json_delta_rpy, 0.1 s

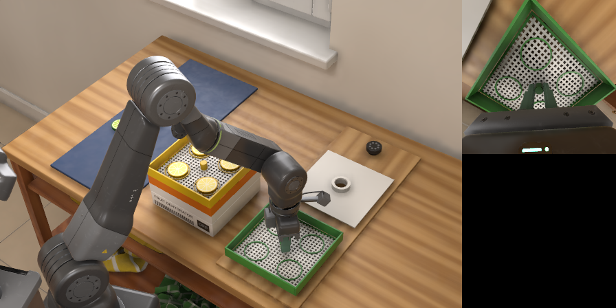R 356 -376 41, 0 0 -100, -91 -41 0, 17. Base. Camera -714 -621 1352, 69 24 -68, 28 -96 -4

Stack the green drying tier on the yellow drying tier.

{"arm": {"position": {"x": 2.6, "y": 4.0, "z": 21.4}, "grip": 0.11}}
